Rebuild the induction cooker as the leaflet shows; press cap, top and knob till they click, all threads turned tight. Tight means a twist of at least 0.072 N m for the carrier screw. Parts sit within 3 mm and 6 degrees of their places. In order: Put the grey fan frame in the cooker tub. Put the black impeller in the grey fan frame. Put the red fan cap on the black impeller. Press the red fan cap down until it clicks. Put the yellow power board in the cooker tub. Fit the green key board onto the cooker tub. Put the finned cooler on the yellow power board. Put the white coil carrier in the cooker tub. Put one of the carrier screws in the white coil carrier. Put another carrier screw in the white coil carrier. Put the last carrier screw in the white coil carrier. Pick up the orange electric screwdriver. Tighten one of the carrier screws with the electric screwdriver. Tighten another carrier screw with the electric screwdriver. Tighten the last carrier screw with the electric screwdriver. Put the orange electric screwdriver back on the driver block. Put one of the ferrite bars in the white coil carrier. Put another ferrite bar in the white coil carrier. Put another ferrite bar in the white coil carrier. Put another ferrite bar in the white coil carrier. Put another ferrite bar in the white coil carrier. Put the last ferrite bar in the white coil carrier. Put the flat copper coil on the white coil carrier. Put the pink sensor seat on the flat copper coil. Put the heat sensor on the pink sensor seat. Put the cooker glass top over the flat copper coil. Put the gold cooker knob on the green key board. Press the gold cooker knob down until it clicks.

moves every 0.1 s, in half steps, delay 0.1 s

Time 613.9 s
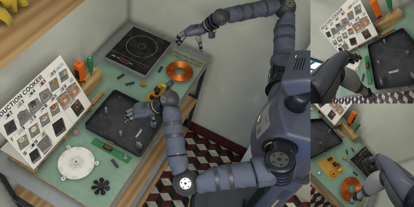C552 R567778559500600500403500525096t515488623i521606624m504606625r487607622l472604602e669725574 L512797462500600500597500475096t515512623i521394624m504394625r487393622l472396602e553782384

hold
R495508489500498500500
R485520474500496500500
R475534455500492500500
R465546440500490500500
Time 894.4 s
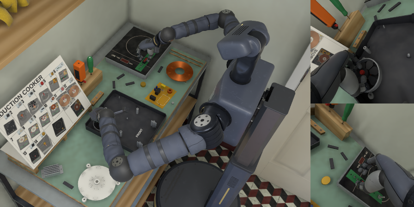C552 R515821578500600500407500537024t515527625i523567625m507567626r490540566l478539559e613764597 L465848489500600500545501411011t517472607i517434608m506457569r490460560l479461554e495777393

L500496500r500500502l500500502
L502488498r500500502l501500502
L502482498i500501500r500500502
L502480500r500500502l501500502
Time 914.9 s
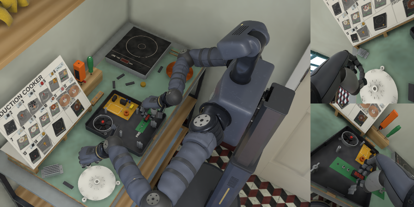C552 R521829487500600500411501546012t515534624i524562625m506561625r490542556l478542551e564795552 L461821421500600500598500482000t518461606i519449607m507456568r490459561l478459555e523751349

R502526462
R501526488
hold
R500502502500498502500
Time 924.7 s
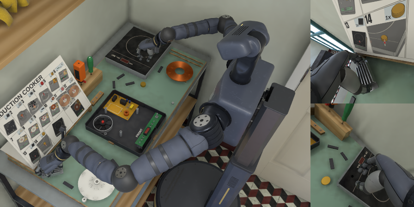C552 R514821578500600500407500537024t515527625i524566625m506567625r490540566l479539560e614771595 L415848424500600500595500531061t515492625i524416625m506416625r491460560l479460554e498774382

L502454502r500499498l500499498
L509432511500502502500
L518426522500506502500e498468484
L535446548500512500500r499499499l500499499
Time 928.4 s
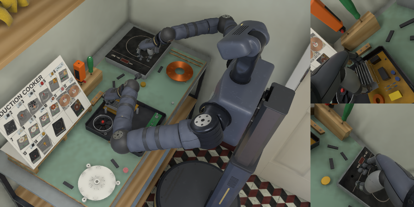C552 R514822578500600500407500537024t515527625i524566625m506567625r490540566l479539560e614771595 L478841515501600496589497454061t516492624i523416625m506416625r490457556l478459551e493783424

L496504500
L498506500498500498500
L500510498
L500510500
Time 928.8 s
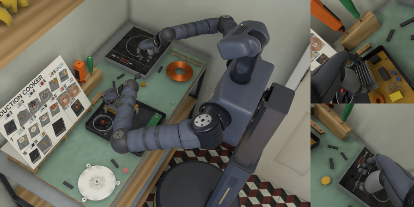C552 R514822578500600500407500537024t515527625i524566625m506567625r490540566l479539560e614771595 L478842515502600495589496454061t516492624i523416625m506416625r490457556l478459551e493783425

L500512500
L500512500t500481498i500509499m500507499
L500500500500500500500
hold
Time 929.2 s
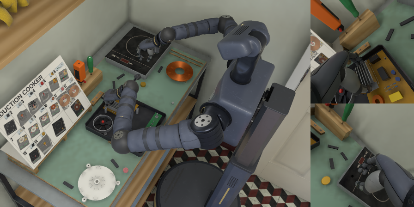C552 R515821578500600500407500537024t515527625i524566625m506567625r490540566l479539560e614771595 L478843515501600496589497454061t516493624i523417625m506417624r490457556l478459551e494784425

hold
hold
hold
hold
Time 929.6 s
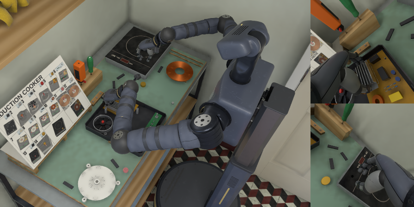C552 R514822578500600500407500537024t515527625i524566625m506567625r490540566l479539560e614771595 L478843515502600495589496454061t515492624i524416625m506416625r490457556l478459551e494784425

hold
L500502498
L498506498
L498510500
L498512500
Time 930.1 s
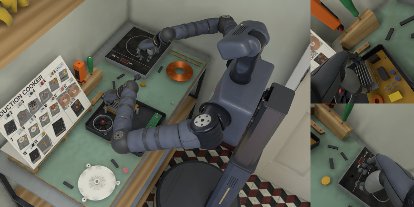C552 R514821578500600500407500537024t515527625i524566625m506567625r490540566l479539560e614771595 L478844515502600496589496454061t515492624i524416625m506416625r490457556l478459551e494784424

L500498498
hold
L498498502
hold
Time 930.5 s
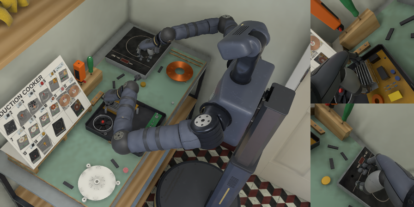C552 R514822578500600500407500537024t515527625i524566625m506567625r490540566l479539560e614771595 L478844515501600496589497454061t515492624i524416625m506416625r490457556l478459551e494785424

hold
hold
L500490500
L500480500
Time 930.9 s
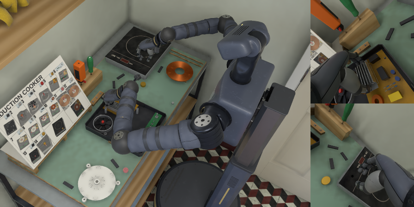C552 R515821578500600500407500537024t515527625i524566625m506567625r490540566l479539560e614771595 L478844515502600496589497454061t515492624i524416625m506416625r490457556l478459551e494785425

L500482500
hold
hold
hold
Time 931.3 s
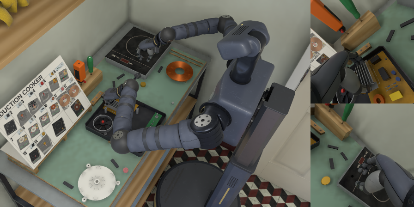C552 R514821578500600500407500537024t515527625i524566625m506567625r490540566l479539560e614771595 L478841515502600495589496454061t515492624i524416625m506416625r490457556l478459551e494784424

L500500500
L500502500498498498500
L500506500496498498500
L500508500
L502510500
L502512500
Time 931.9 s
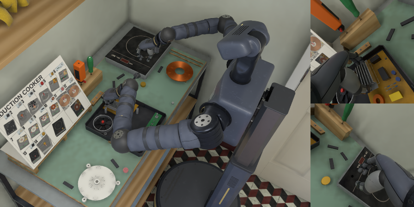C552 R514821578500600500407500537024t515527625i524566625m506567625r490540566l479539560e614771595 L478842515503600494589495455061t515492624i524416625m506416625r490457556l478459551e494784425

L500512500
L500512500
L500500500
L498496500
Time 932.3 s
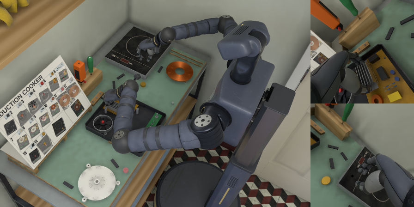C552 R515821578500600500407500537024t515527625i524566625m506567625r490540566l479539560e614771595 L478844515502600494589495455061t515492624i524417625m506416625r490457556l478459551e494785426

hold
hold
hold
hold
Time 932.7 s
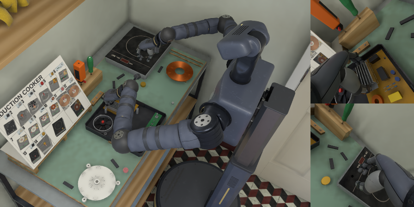C552 R515821578500600500407500537024t515527625i524566625m506567625r490540566l479539560e614771595 L478844515503600494589495455061t515492624i524416625m506416625r490457556l478459551e494785426

hold
L500504500
L498510500
L498512500
L498500500
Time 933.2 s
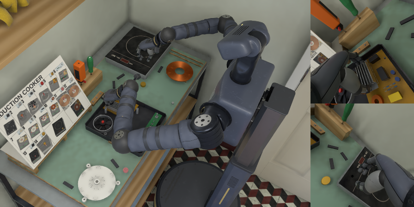C552 R515821578500600500407500537024t515527625i524566625m506567625r490540566l479539560e614771595 L478844515502600494589495455061t515492624i524416625m506416625r490457556l478459551e494785426

hold
hold
L498498500
hold
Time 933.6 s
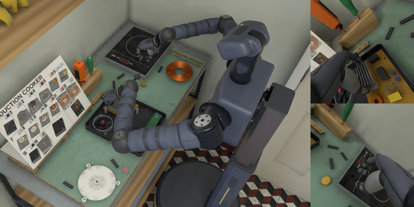C552 R514821578500600500407500537024t515527625i524566625m506567625r490540566l479539560e614771595 L478844515503600494589495455061t515493624i524417625m506417625r490457556l478459551e494785426

hold
L498494500
L498488500
L500484500
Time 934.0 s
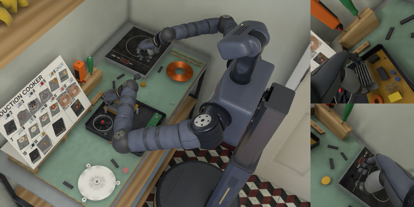C552 R515821578500600500407500537024t515527625i524566625m506567625r490540566l479539560e614771595 L478843515503600494589495455061t515492624i524417625m506416625r490457556l478459551e494785426

L502486500
hold
L502496500
hold
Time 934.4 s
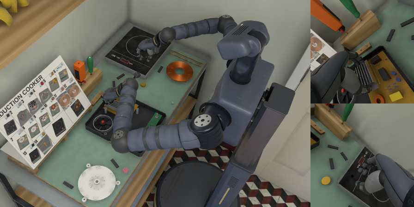C552 R514821578500600500407500537024t515527625i524566625m506567625r490540566l479539560e614771595 L478841515503600494589495455061t515492624i524417625m506416625r490457556l478459551e494784425

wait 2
L500500500
L500504500498498500500
L500508500
L502510500
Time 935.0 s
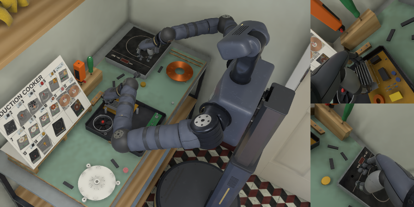C552 R514821578500600500407500537024t515527625i524566625m506567625r490540566l479539560e614771595 L478841515503600493589494455061t515492624i524417625m506416625r490457556l478459551e494784426

L502510498
L500512498
L500512500
L500510500
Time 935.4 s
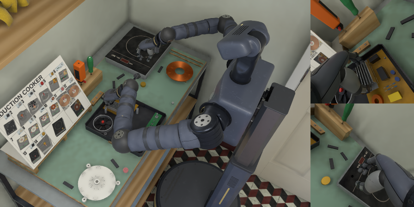C552 R515821578500600500407500537024t515527625i524566625m506567625r490540566l479539560e614771595 L478844515503600493589494456061t515492624i524417625m506416625r490457556l478459551e494785426

L500498500
hold
hold
hold
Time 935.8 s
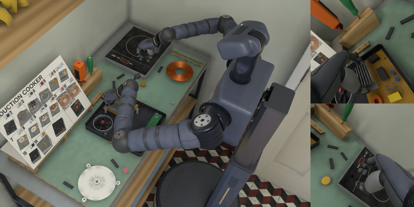C552 R514822578500600500407500537024t515527625i524566625m506567625r490540566l479539560e614771595 L478844515503600493590494456061t515492624i524416625m506416625r490457556l478459551e495785426

Lt502481498i499510500
hold
L498502500
L498506500
